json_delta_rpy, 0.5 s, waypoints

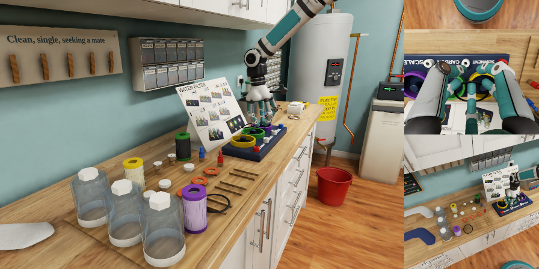R 662 42 127, -15 -3 -99, 67 73 -12, 32, tips 0 -29 147, 28 -9 147, 20 22 147, -8 11 146, -27 -12 147. Base. Camera 168 903 416, 66 -68 -33, -72 -69 -3

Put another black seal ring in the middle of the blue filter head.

{"arm": {"position": {"x": 30.3, "y": -67.1, "z": -16.3}, "rotation": {"roll": -0.2, "pitch": -0.2, "yaw": 0.0}, "grip": 0.10, "thumb": {"thumb_x": 0.0, "thumb_y": -0.1, "thumb_z": 0.0}, "index": {"index_x": 0.6, "index_y": 0.0, "index_z": 0.1}, "middle": {"middle_x": -2.6, "middle_y": 2.3, "middle_z": -0.3}, "ring": {"ring_x": 6.5, "ring_y": -8.5, "ring_z": -5.9}, "little": {"little_x": -1.4, "little_y": 2.9, "little_z": -0.3}}}
